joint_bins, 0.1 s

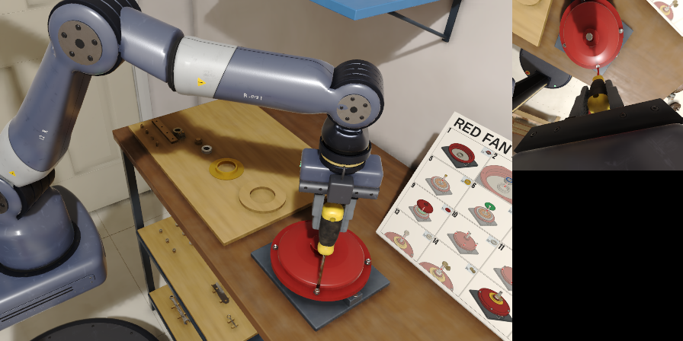R joints 46 42 51 0 87 -95, 446 -401 222, 0 1 -100, 75 -66 0, 31. Torso joints 498. Base. Camera 52 -738 715, 46 63 -62, 82 -57 3

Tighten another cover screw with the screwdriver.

128 127 130 128 126 82 50 128 128 128 128
